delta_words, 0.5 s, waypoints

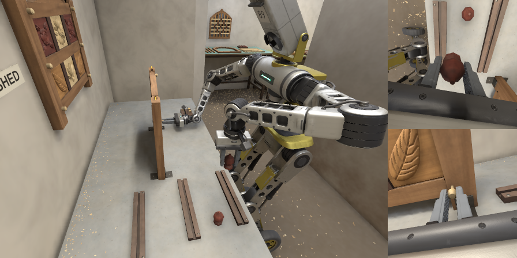R -173 635 1114, -98 1 -21, -21 -1 98, 14. L 138 473 545, 0 100 0, -100 0 -3, 37. Base. Camera 695, 1 53 85, 100 -3 0

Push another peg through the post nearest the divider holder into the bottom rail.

R right 4 away 2 tipaway 0 open 10 L left 1 tipaway 0 close 10 B500500501
